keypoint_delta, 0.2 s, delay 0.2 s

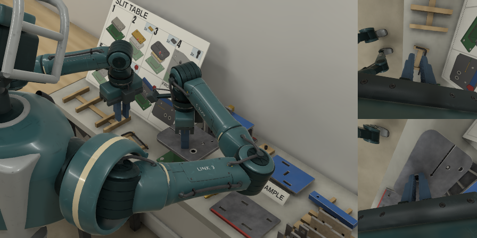R 18 962 1114, 0 100 0, 4 0 100, 8. L -160 979 1250, -5 100 7, 80 0 60, 14. Base. Camera 1070, 0 62 78, 100 0 0

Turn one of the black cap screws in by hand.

R500501501485500512516500489 L500500500 B500500500
